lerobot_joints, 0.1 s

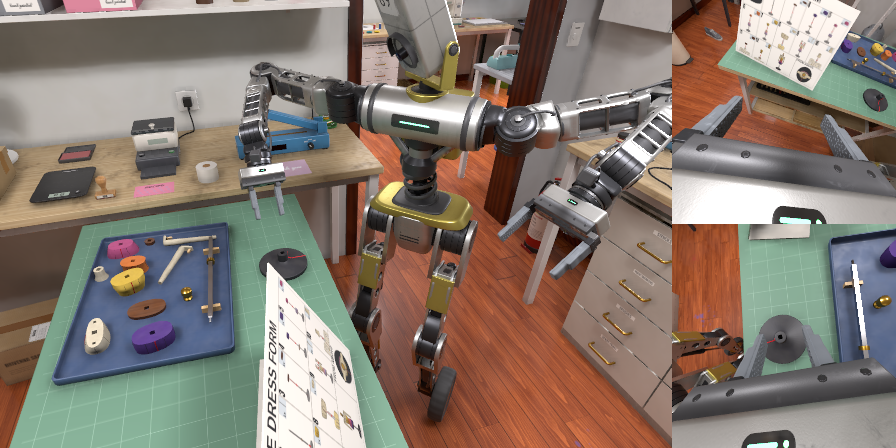R joints 77 104 -91 135 -83 44 -26, 331 -288 164, 40 45 -80, 77 -64 2, 50. L joints 51 117 -53 133 -51 29 -33, 373 317 289, 65 -47 -60, -59 -81 -1, 110. Torso joints 465. Base. Camera 1057 302 751, -73 -40 -56, -48 88 0
{"right_j1.pos": 77.2, "right_j2.pos": 103.8, "right_j3.pos": -90.8, "right_j4.pos": 135.3, "right_j5.pos": -83.0, "right_j6.pos": 43.6, "right_j7.pos": -26.0, "right_grip.pos": 45, "left_j1.pos": 50.5, "left_j2.pos": 116.8, "left_j3.pos": -53.3, "left_j4.pos": 132.9, "left_j5.pos": -51.5, "left_j6.pos": 29.2, "left_j7.pos": -32.9, "left_grip.pos": 100, "t1.pos": 465.1, "forward.pos": 0.0, "left.pos": 0.0, "turn_left.pos": 0.0}

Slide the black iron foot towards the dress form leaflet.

{"right_j1.pos": 72.6, "right_j2.pos": 98.7, "right_j3.pos": -94.6, "right_j4.pos": 133.8, "right_j5.pos": -89.2, "right_j6.pos": 39.0, "right_j7.pos": -24.6, "right_grip.pos": 43, "left_j1.pos": 51.1, "left_j2.pos": 117.1, "left_j3.pos": -54.3, "left_j4.pos": 132.5, "left_j5.pos": -50.7, "left_j6.pos": 29.6, "left_j7.pos": -33.9, "left_grip.pos": 100, "t1.pos": 465.2, "forward.pos": 0.0, "left.pos": 0.0, "turn_left.pos": 0.0}
